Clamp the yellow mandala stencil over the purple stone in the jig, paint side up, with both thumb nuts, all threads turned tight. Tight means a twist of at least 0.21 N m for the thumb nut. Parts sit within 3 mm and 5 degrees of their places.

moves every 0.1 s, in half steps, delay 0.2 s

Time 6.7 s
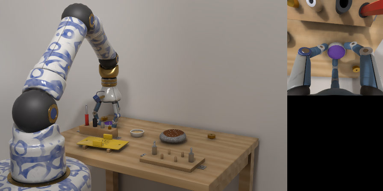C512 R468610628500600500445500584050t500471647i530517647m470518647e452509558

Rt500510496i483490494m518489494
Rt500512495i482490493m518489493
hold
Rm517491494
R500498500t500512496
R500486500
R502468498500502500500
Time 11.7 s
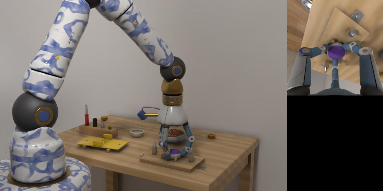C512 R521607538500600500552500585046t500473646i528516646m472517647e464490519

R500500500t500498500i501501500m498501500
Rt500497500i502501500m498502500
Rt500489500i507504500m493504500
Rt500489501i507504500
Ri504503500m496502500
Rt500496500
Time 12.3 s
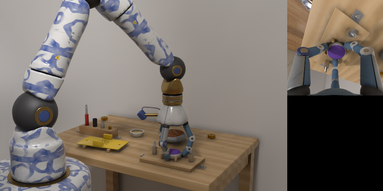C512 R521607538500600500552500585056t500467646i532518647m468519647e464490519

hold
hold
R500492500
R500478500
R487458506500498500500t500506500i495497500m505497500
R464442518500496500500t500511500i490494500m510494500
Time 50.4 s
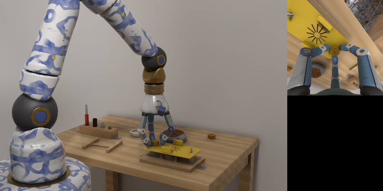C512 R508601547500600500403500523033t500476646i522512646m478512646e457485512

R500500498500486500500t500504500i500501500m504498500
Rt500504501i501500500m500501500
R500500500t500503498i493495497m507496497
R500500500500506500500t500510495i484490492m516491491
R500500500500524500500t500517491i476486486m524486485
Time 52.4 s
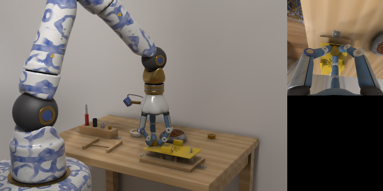C512 R509601547501600500586499550020t500482646i515510646m485509646e454485517

R498500498500622502500
R498500498500622500500
R498500500500620500500
R498500500500622500500
R498500500500622500500e487502520
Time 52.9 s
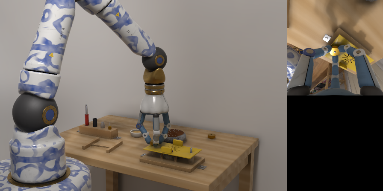C512 R509601547500600500584499446020t500481646i515509646m485509646e452486520

R498500500500620500500
R498500500500620500500t500519490m522482484
R498500500500620500500
R498500500500620500500
R500500500500614500500t500515493i481490489m518486489
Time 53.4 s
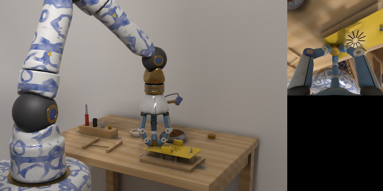C512 R508601546500600500490500400020t500481646i515509646m485509646e449487525

R500500500500598500500t500505498i493496497m506495497
R500500500500568500500t500499500i501500500m500501500
R500500500500514500500t500499500i501501500m499501500
R500500502500462500500t500499500i501501500m499501500
R500500500500420500500t500498500i501501500m498501500
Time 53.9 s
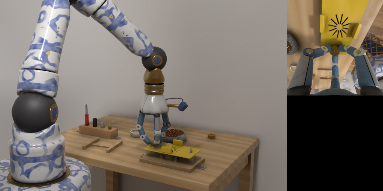C512 R508601547500600500421500439023t500479646i517510646m484510646e447488530

R500500500500394500500t500496500i503501500m497502500
R500500500500380500500t500496499i503501499
R500500500500380500500t500498500i503502500m497502500
R500498500500380500500i503501500m497501500
R500498500500380500500t500500501
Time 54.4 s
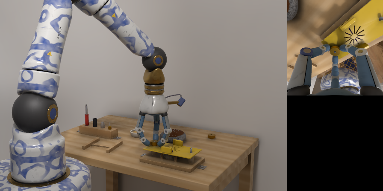C512 R508601547500600500492499400031t500475646i520512646m480512646e449487526

R500500500500380500500
R500500500500380500500t500499500
R500500500500378500500
R500500500500380500500
R500500500500380500500
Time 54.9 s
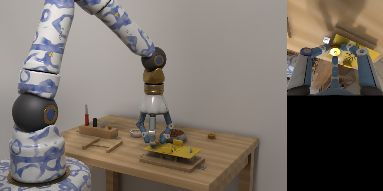C512 R508601547500600499585499447035t500474646i522513646m478513646e451486521

R500498500500380500500
R500498500500378500500
R500500500500380500500
R500500500500378500500
R500500500500380500500
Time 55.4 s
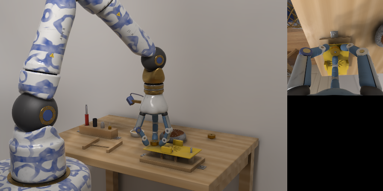C512 R508601547501600500586500551035t500474646i522513646m478513646e453485518

R500500500500380500500
R500500500500378500500
R500500500500378500500
R500500500500380500500
R500500500500378498500
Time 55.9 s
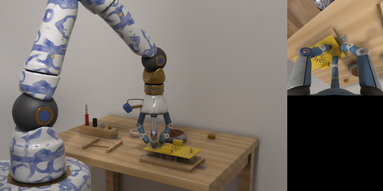C512 R508601547500600501495499600035t500474646i522513646m478513646e455485515

R500500500500380498500
R500498498500378498500
R500498500500386500500t500502500i498499500m502499500
R500500500500404500500t500508500i496498500m504498500
R500500500500428500500t500507500
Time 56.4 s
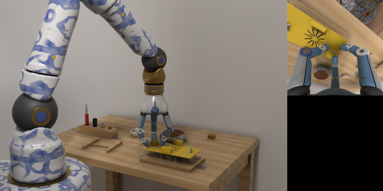C512 R508601547500600500409500542035t500474646i522513646m478513646e457485513

R500500500500462500500i496498500m504498500
Rt500499500i496498500m504498500
Ri496498500m504498500
Rt500505498i496497498m504497498
R500500500500504500500t500514494i486492492m514492492
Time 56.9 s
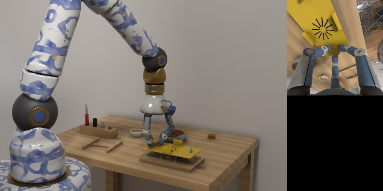C512 R508601547499600500400499499025t500479647i518510647m483510647e458485512

R500500500500524500500t500521490i477487485m523487485
R500500500500550500500t500519491
R500498500500580500500t500514494i482490490m516489490
R500498500500604500500i482491490
R500498500500616500500t500515493i481490489m517488489
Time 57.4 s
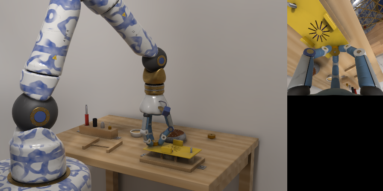C512 R508601547500600500403500524021t500481646i516509646m486510646e457485512

R500498498500618500500t500517491i478489487m519487487
R500498498500620502500t500519490i476487485m521485485
R500498498500618502500t500520489i475487484m523484484
R500498498500620502500
R498498498500618500500
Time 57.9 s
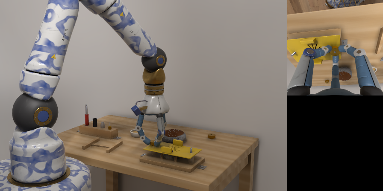C512 R508601547500600500472500596020t500482646i516510646m485510646e456485514

R498498498500618500500
R498498498500620500500
R498498498500620502500
R498498498500618502500
R498498500500620500500
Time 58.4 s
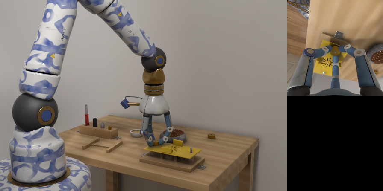C512 R508601547500600500571500570020t500482645i515510646m485510646e454485516

R498498500500620500500
R498498500500620500500
R498498500500616500500
R498498500500594500500
R498498500500576500500
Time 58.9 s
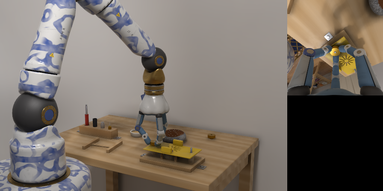C512 R508601547500600500596500471020t500482645i516510646m486511646e453486519

R498498500502564500500t500519490m521482484
R498498500502560500500
R498496500500562500500i473489483m519481484e492502513
R500498500500562500500
R500498502500562500500m517480485
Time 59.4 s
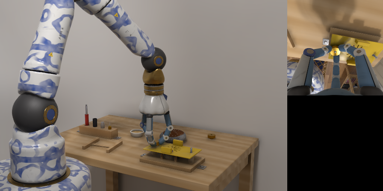C512 R508601546500600500558500418020t500482645i518508646m488512645e451486521

R500496500500560500500
R500496500500546500500i471492483m516478485
R500498500500530500500
R500498500500522500500i470494483m515476485
R500500500500496500500
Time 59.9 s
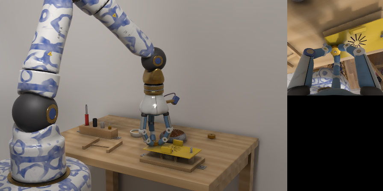C512 R508601547500600500514500401020t500482646i518506646m489513645e450486524

Rt501520490i469495483m514475485
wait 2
Rt501520489i472493483m514474485
Rt501514493i480493489m514485490
Rt500504498i494498498m503494498
Rt500499500i501500500m499500500
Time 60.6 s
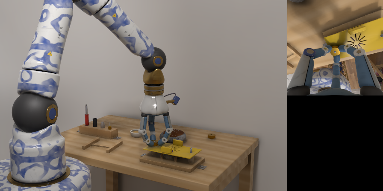C512 R508601547500600500515500401020t500482646i516509646m488512645e450486524

Rt500499500i501501500m498500500
R500500500t500498500i501501500m498500500
Rt500498500i501502500m498500500
Rt500494500i505504500m492502500
Rt500493500i506504500m489502501
Rm491501501
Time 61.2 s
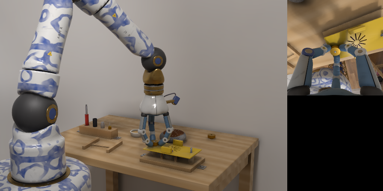C512 R508601547500600500514500401027t500478646i519511646m486514645e450486524

hold
R500496500m497499500
R502484502
R509472509500494500500t500498500i501501500m498500500
R528470526500468500500
